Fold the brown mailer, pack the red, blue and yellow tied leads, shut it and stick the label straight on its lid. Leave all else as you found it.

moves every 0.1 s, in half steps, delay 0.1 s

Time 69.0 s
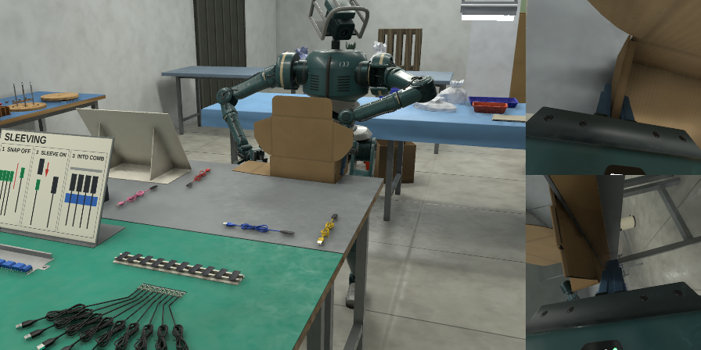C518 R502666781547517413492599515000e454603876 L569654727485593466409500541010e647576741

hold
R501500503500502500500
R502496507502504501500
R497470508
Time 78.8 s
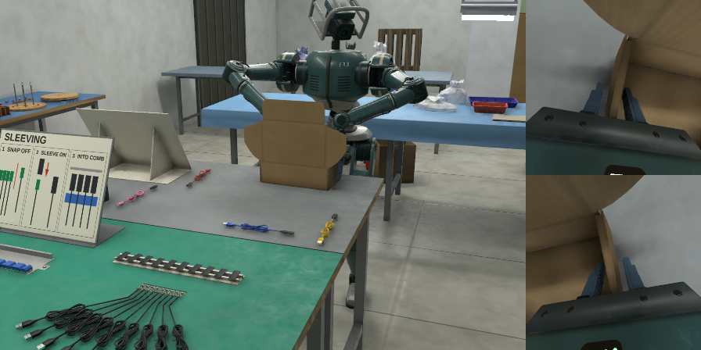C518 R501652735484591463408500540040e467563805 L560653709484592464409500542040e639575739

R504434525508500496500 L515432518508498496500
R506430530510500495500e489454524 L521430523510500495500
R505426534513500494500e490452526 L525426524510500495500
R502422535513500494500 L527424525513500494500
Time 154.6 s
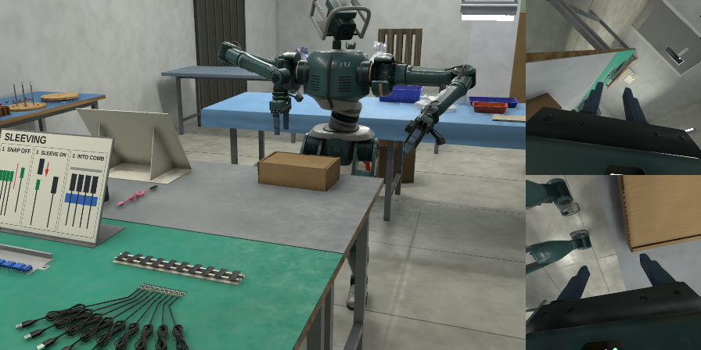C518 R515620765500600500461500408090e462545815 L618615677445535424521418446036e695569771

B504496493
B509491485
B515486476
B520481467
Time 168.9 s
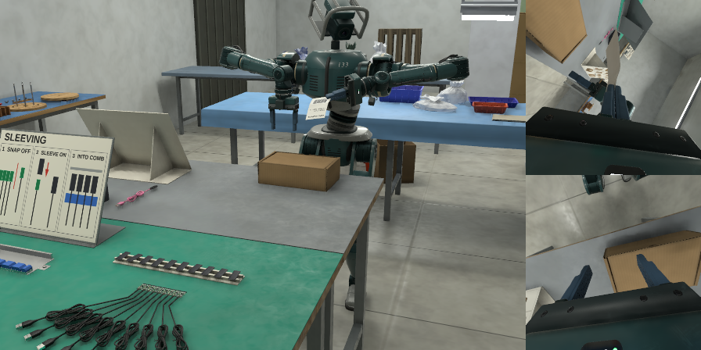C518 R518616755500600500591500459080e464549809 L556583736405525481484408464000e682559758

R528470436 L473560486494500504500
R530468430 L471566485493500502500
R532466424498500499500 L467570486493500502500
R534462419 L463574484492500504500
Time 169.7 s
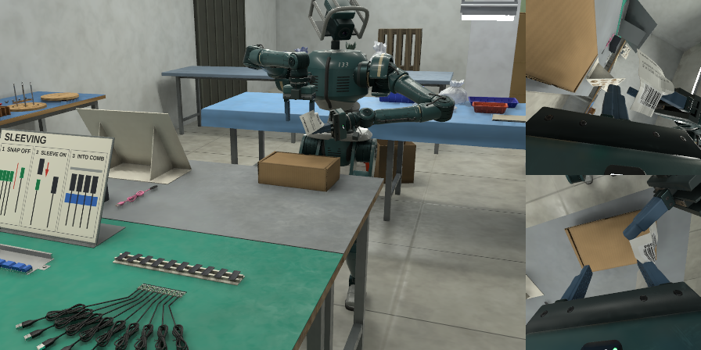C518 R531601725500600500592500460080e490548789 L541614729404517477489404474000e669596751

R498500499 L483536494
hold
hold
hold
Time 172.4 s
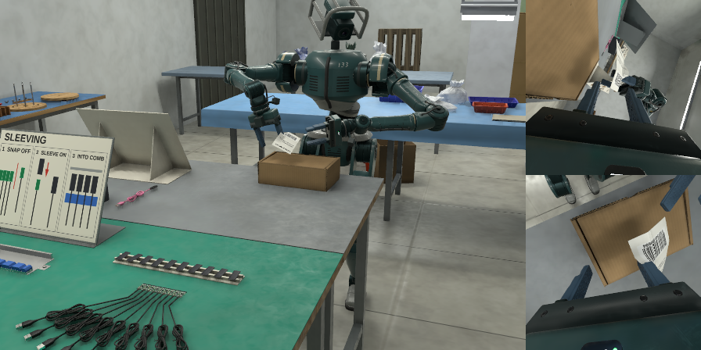C518 R506626729530595501580475446080e468566801 L538617727404516476490403476050e664605752

L500492500e500500500
hold
hold
hold
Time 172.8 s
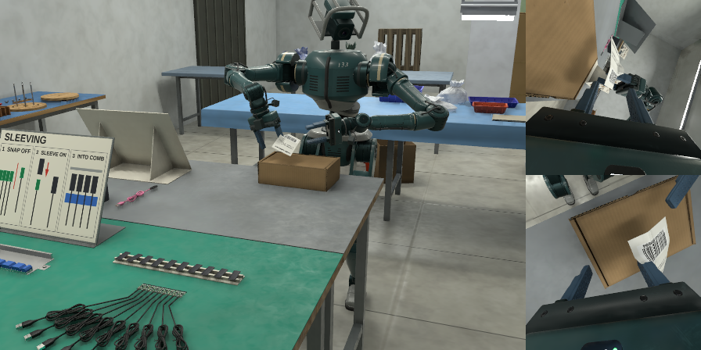C518 R506626729530595501580475446080e468567801 L538616727404516477490403476050e664605752

hold
R521492506
R541486511
R547484511
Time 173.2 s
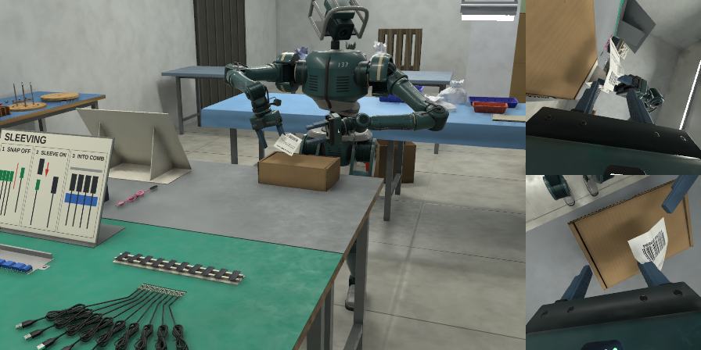C518 R509625730530595501580475446080e468566801 L538616727404516477490403476050e664605752

R545486510
R545490510
R541492509
R526496505
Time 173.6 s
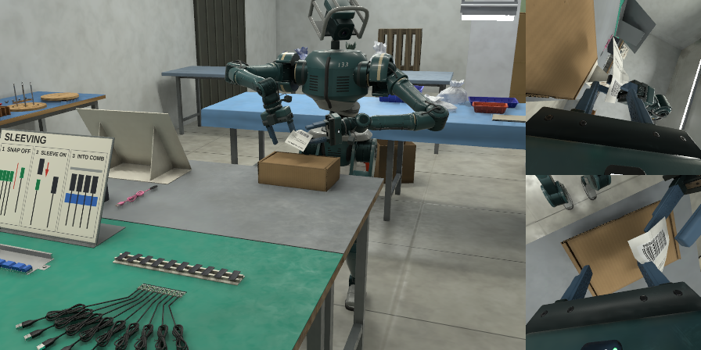C518 R520623733530595501580475446080e470564799 L538616727404516477490403476050e664605752

Re503492499
hold
L500500500500500500460
L500500500500500500460
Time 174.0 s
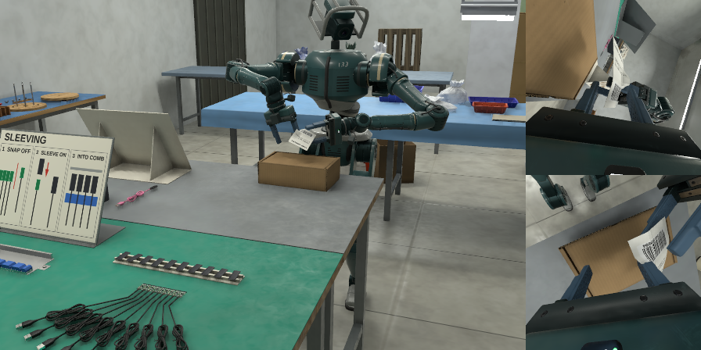C518 R521622733530595501580475446080e470563799 L538616727404516477490403476050e664605752

L500500500500500500460
hold
hold
hold
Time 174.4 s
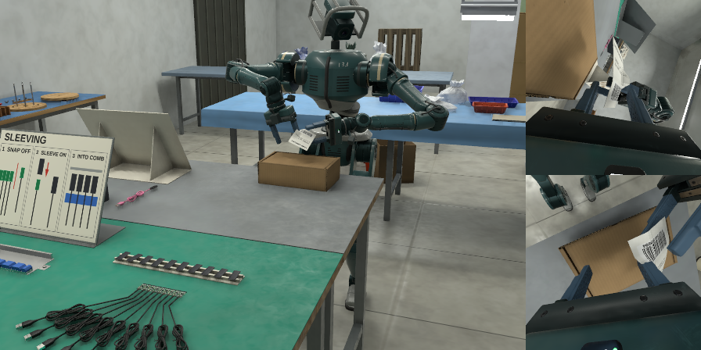C518 R521622733530595501580475446080e470563799 L538616727404516477490403476048e664605752

L500500500500500500460
L500500500500500500465
hold
hold
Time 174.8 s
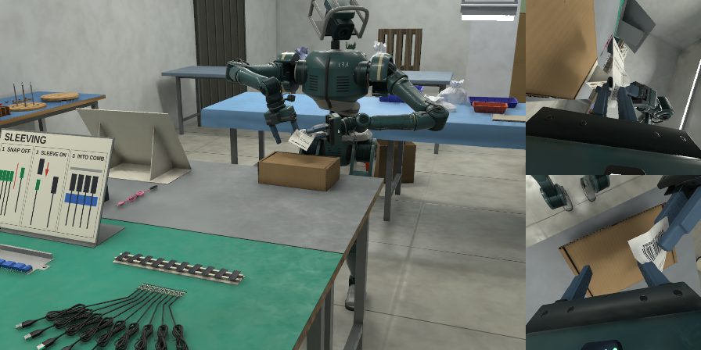C518 R521622733530595501580475446080e470563799 L538616727404516477490403476012e664605752

hold
R507492498
hold
hold
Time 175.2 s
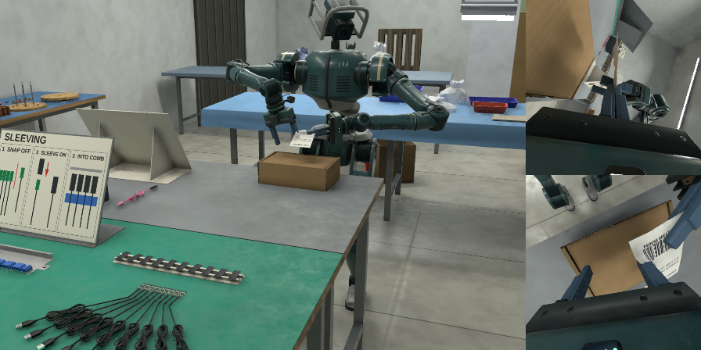C518 R520624733529596502581477445079e470563799 L538614727404514476492403477000e665605753

R503498499
R497508501
R493508502
R487504500
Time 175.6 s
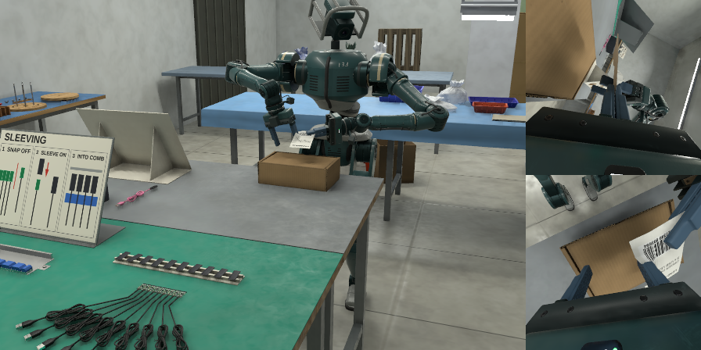C518 R520625734530595502580476446080e470564799 L538615727404515476491403477000e665606753

R482502498
R480502497
R482502498 L506502500
hold
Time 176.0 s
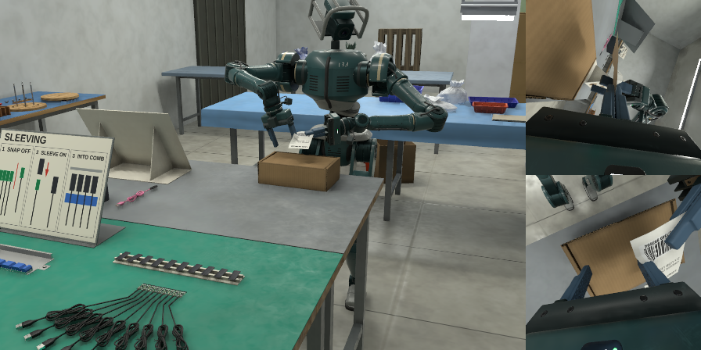C518 R518626734531595502581475447081e469565800 L537615727404515476490403477000e663606752

hold
R481502493497496501500
R478502490496490500500
R474504488494490500500
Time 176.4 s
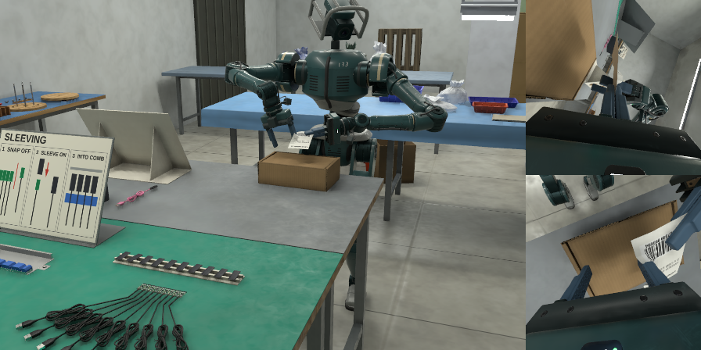C518 R518626733531595502583474451082e469565800 L536615727404515476490403477000e663606752

R474504488494490500500
R473504488493490502500
R471504487493490502500
R469504486495490502500
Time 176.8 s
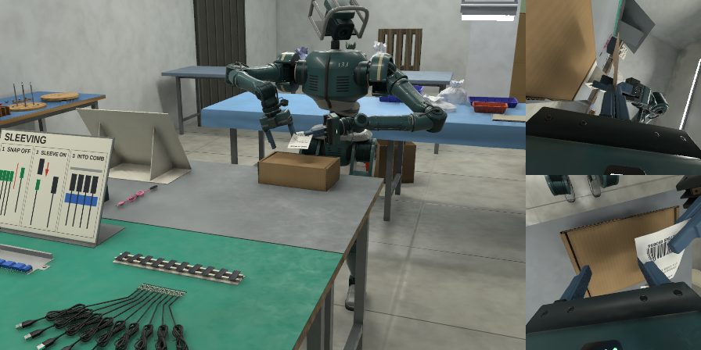C518 R517626732531595502588472462082e470566799 L536615727404515476490403477000e663607752

R466504488496490500500
hold
R470502493
hold
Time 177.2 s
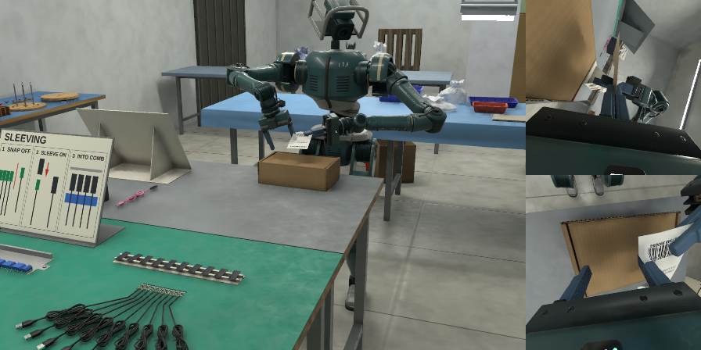C518 R516626730532595503591470470083e470567798 L535615727404516475490403477000e662607752

hold
R473502499503518503500
R473502505508530503500
R474502507508536503500
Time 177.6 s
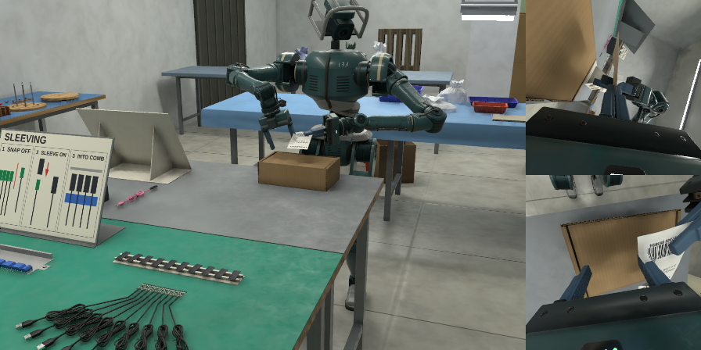C518 R517626731531595503589472465083e470567799 L536616727404516476490403477000e662607752

R476500506509538503500
R476500506510538502500
R478500507510538502500
R478500507510538502500
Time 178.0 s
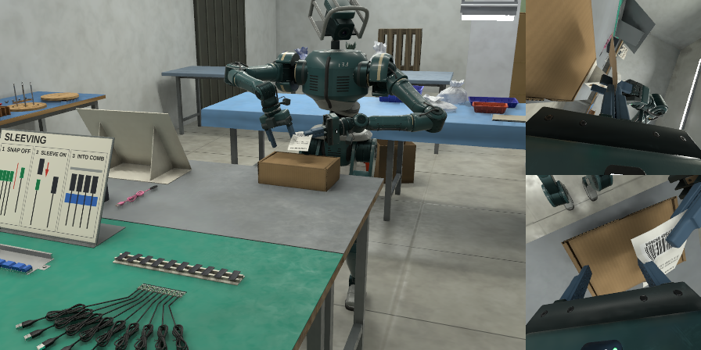C518 R517626733531595502579475445082e469566800 L536615727404515476490403477000e662607752

R479500505510538502500e489488513
R481500506510538502500e489486513
R481500506512538502500
R483500505512538502500
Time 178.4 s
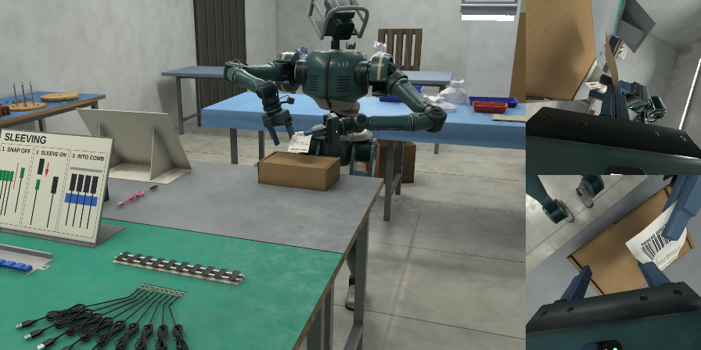C518 R518626736531595502566480427082e468564801 L536615727404515476490403477000e662606752

R482500502510538502500
R481498499506528502500
hold
hold
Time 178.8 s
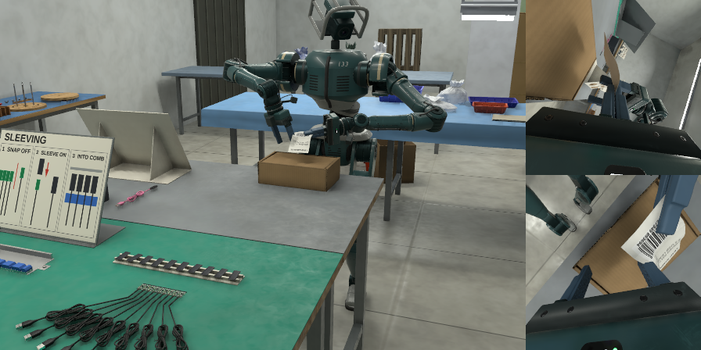C518 R519625737531595502554485417081e467562802 L536615727404515476490403477000e663606752

hold
R496502499497502497500 L516498502
R515500499495496492500 L516494502
R516498497492492486500 L513490500e513492500
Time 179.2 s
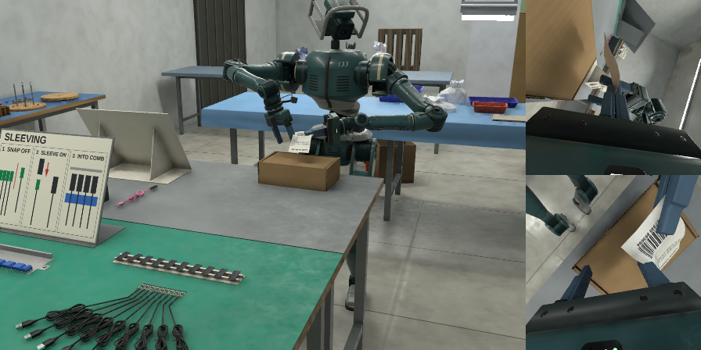C518 R520625737533595501555482418081e467562802 L537615727404516476490403476000e663606752

R508496495487490483500 L507488498e504496500
R503498492484488481500 L501486498e501496498
R503496492482488480500 L500484500e501496498
R505496491482486480500 L500482500e501496498
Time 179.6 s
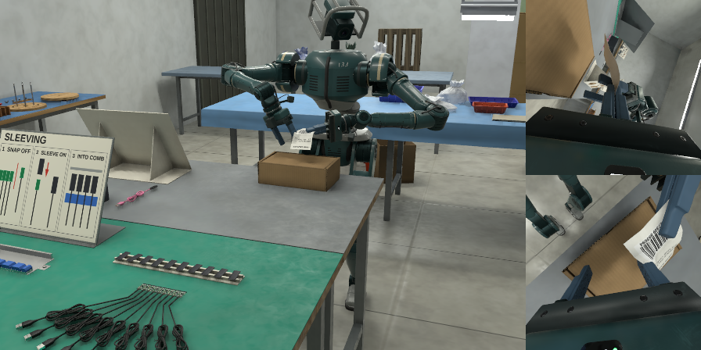C518 R523624736546589495559465427080e463568805 L538612727404516477490403476000e664605752

R505496491480486480500 L501482498e501496498
R506494489480488480500 L501482498
R505494491479488482500 L500482500
R505494491480490484500 L502482501
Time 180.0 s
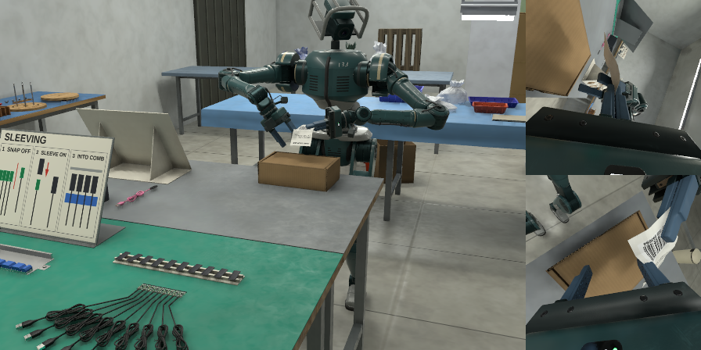C518 R524623734558581488559449438080e461572808 L538608727404516477489403476000e664604752

R505496491483492487500 L502486501
R502500494490496492500 L503490499
hold
R498502499500500500500
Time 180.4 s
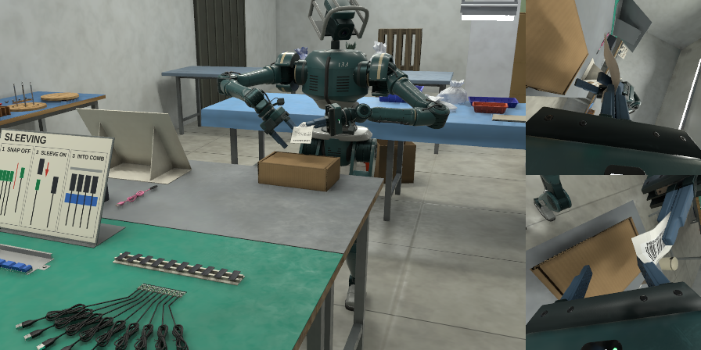C518 R525622732565574484557438447081e460577810 L538606727404516477489403476000e664603751

hold
hold
R494504500
R492508499502502501500
R489510500504506500500
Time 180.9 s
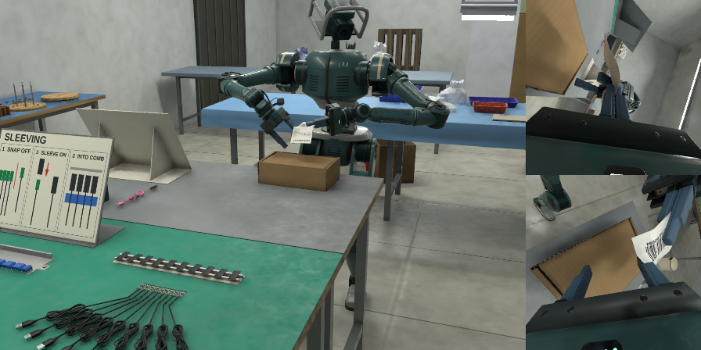C518 R525622732565574484558438447081e460577810 L538606727404516477489403476000e664603751

R487510500507508498500
R485512501509510499500
R485512501509512499500
R483514500511514498500
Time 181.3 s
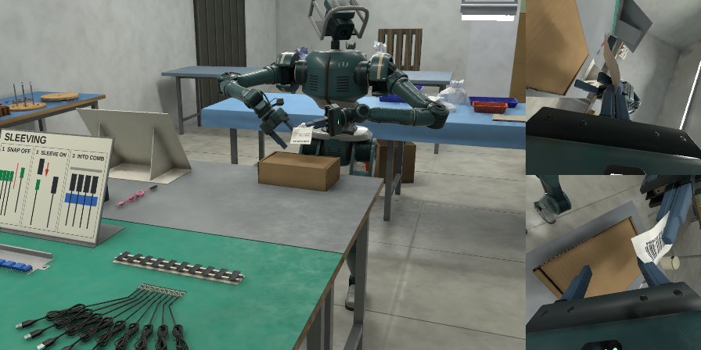C518 R525623733566574484555439443081e460577811 L537607727404517476489404476000e664603751

R480514501515516499500
R480516503517520500500
R480516503518522498500
R480516501513516499500
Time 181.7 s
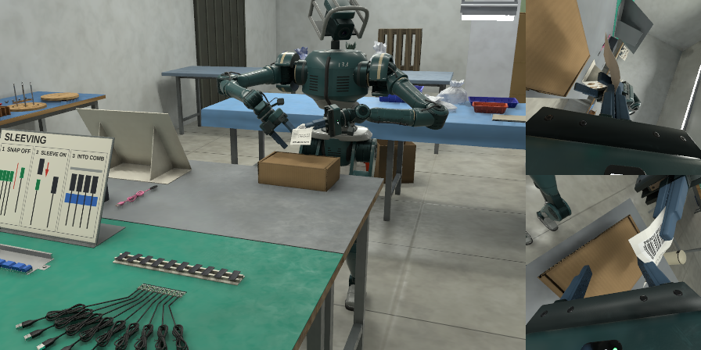C518 R525624733566574485549442435082e459577811 L537608727405518476488404476000e663603751

hold
hold
hold
R472496511499490519500e499470497
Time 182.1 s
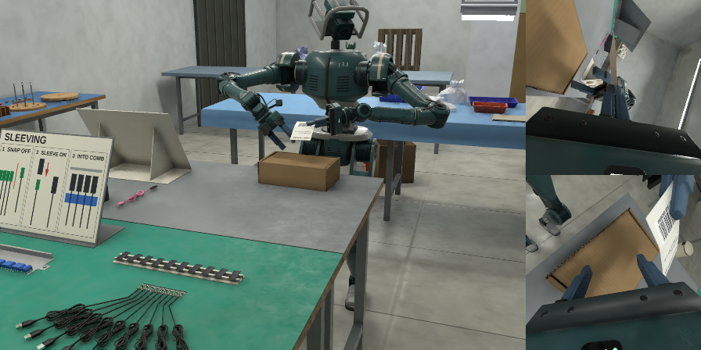C518 R522626734565574484544446428080e459577812 L538606727404516477490403476000e665603751

R446490525500480536500
R438480528501476543500
R442474524501474543500 L498502499
R449460517501474543500 L494520498500504500500
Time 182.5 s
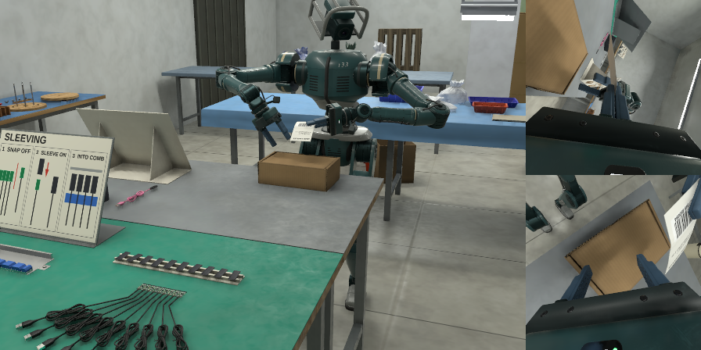C518 R513623738550586491562457435080e458570812 L538606727404516477490403476000e665603751

R456450516502474541500 L491540497499506502500
R462442510502476541500 L489546496501506503500
R471440504501478539500 L488548498502506501500
R491444495501480532500 L489548496500506500500
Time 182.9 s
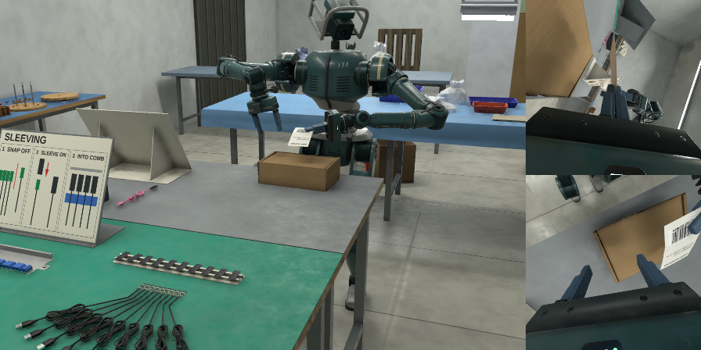C518 R502611741518598499585484450080e462555810 L536614727403515481490403476000e662604750

R514456486501484526500e539456470 L491544497499504502500
R542470473500490517500e549466459 L494528498
R564482464500494511500 L500510500500502500500
R579492459
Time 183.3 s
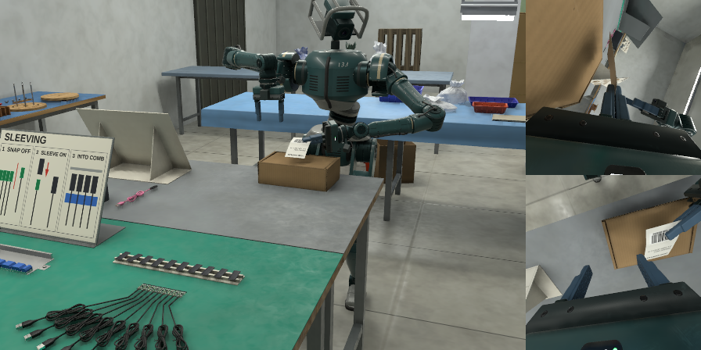C518 R505603737502600500591498459080e469549804 L534622726402514483490403477000e661605750

R587496455 L501500498
R591498455
R586498457
R552498474
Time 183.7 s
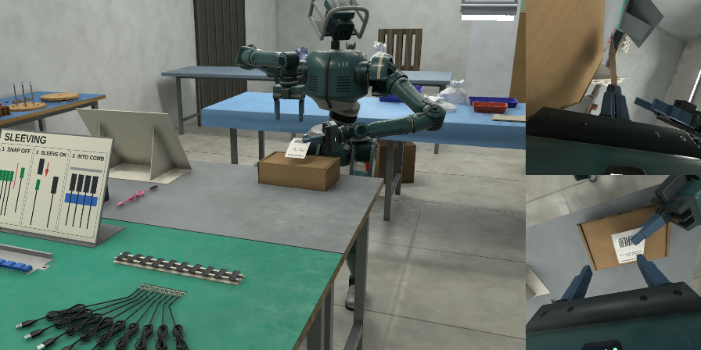C518 R524601728500600500592500460080e485548792 L534622726402514484490403477000e661604750

R518498492
hold
R498500499
hold
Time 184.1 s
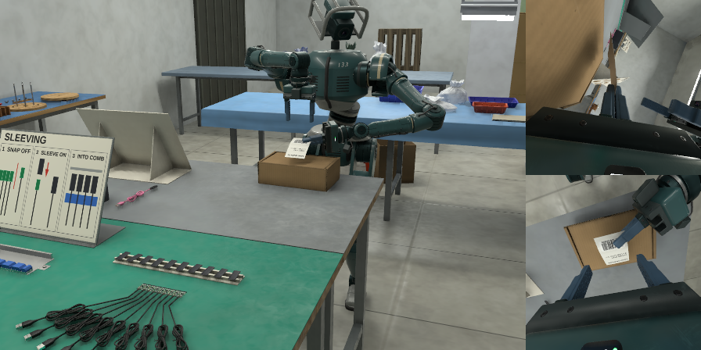C518 R530601725500600500592500460080e491549789 L534622726402514484490403477000e661604750

hold
hold
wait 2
R497500501
hold
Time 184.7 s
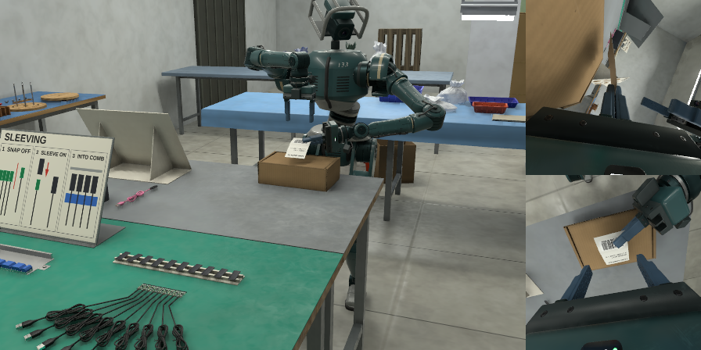C518 R530601725500600500592500460080e491549789 L534622726402514484490403477000e661604750

hold
hold
L497506497510502495500
L496510492518504492500
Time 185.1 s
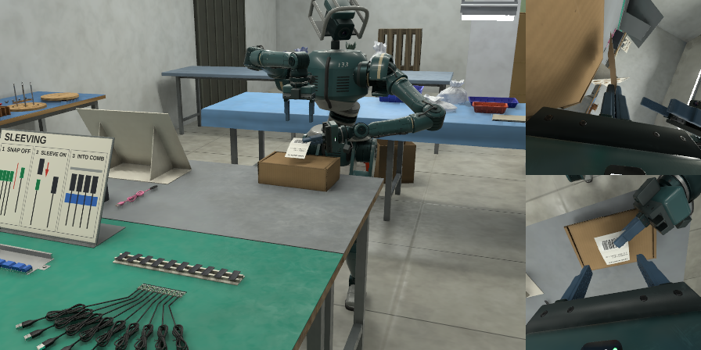C518 R530601725500600500592500460080e490549789 L534622726402515484489404476000e661604750

L498512493521502491500
R499506497500500500460 L499514497521500491500
R494538483500500500460 L500514500521500489500
R486572467500500500460 L501514503521500489500
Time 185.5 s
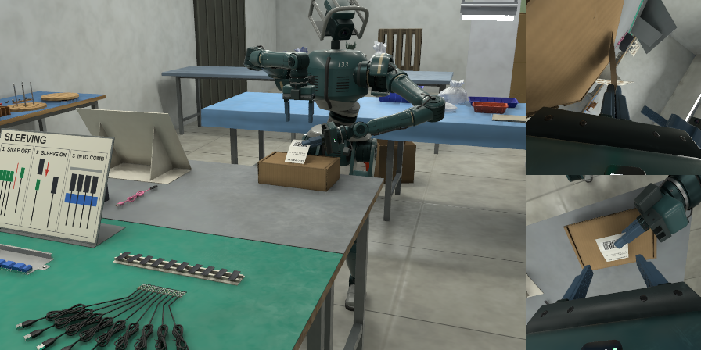C518 R530602724500600500592500460073e491549789 L533625725403523488483409461000e659595744

R482588461500500500462 L501516503523500489500
R483588464 L503516503523500489500
R489582472 L503512503521500489500
R492576480 L501510503518500492500
